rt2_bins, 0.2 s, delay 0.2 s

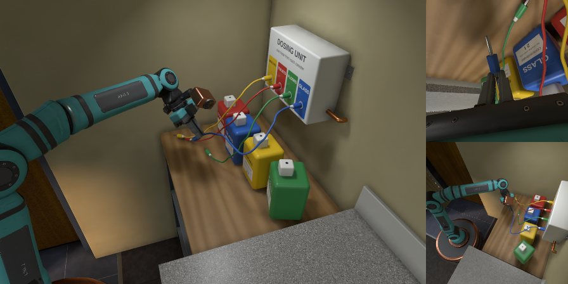R 742 155 1006, 32 -49 -81, 84 55 0, 8. Camera 340 -596 1630, 41 67 -61, 84 -53 -2

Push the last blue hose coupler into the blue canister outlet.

0 161 125 154 94 103 137 254
